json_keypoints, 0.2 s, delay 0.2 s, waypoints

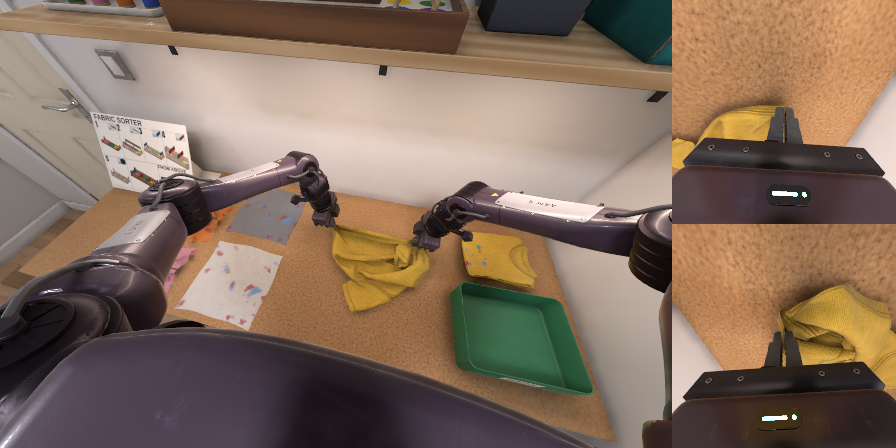R 581 -140 58, 16 18 -97, -99 1 -16, 4. L 583 156 58, 15 -18 -97, 99 -1 16, 2. Base. Camera 128 19 711, 57 15 -81, 26 -97 0
{"right": {"points": [561.3, -161.5, 174.1, 592.8, -140.3, 59.6, 568.7, -140.1, 55.6]}, "left": {"points": [564.6, 177.7, 174.3, 593.8, 155.5, 59.5, 571.7, 155.7, 56.0]}, "base": [0.0, 0.0, 0.000]}

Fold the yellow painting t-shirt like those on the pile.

{"right": {"points": [576.3, -160.5, 157.4, 603.6, -139.8, 41.9, 583.8, -139.6, 39.0]}, "left": {"points": [578.0, 178.2, 157.5, 606.1, 156.2, 42.5, 586.4, 156.3, 39.4]}, "base": [0.0, 0.4, 0.000]}
